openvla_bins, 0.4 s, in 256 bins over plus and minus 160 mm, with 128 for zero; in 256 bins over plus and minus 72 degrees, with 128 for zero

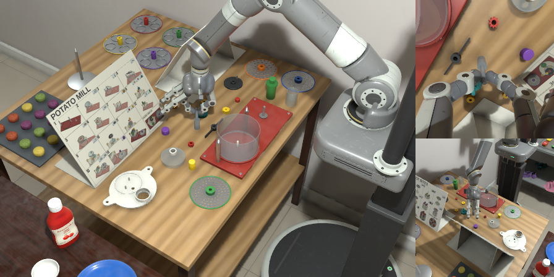R -42 -106 1873, -8 69 72, -100 -3 -8, 6, tips 0 -18 175, 30 122 159, 0 11 178, -30 122 159. Camera 1373, 0 -69 -72

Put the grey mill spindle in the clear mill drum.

128 126 127 128 128 128 0 128 129 127 128 121 134 128 126 127 128 122 133
